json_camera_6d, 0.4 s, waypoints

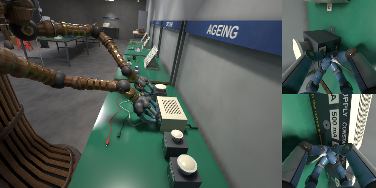R 97 151 832, 70 67 26, 41 -8 -91, 5, tips 0 -17 175, 6 -4 169, -3 8 170, -17 4 176. L 90 -14 1132, 70 55 46, -36 82 -44, 5, tips 0 16 176, 6 3 170, -3 -8 171, -17 -5 176. Camera 586, 8 -87 -48
{"right": {"position": [0.097, 0.151, 0.832], "rotation": [0.590, -0.737, 0.329, 0.411, -0.076, -0.909], "gripper": 0.005, "thumb": [0.000, -0.017, 0.175], "index": [0.006, -0.004, 0.169], "middle": [-0.003, 0.008, 0.170], "ring": [-0.017, 0.004, 0.176]}, "left": {"position": [0.090, -0.014, 1.132], "rotation": [0.619, -0.140, -0.773, -0.365, 0.820, -0.441], "gripper": 0.005, "thumb": [0.000, 0.016, 0.176], "index": [0.006, 0.003, 0.170], "middle": [-0.003, -0.008, 0.171], "ring": [-0.017, -0.005, 0.176]}}

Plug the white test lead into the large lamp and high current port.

{"right": {"position": [0.098, 0.155, 0.832], "rotation": [0.591, -0.736, 0.329, 0.410, -0.077, -0.909], "gripper": 0.000, "thumb": [0.000, 0.002, 0.163], "index": [-0.010, 0.000, 0.157], "middle": [0.000, -0.011, 0.156], "ring": [0.013, 0.000, 0.155]}, "left": {"position": [0.091, -0.011, 1.134], "rotation": [0.618, -0.141, -0.774, -0.362, 0.822, -0.439], "gripper": 0.000, "thumb": [0.000, -0.006, 0.162], "index": [-0.013, 0.000, 0.156], "middle": [0.000, 0.013, 0.156], "ring": [0.015, 0.000, 0.154]}}
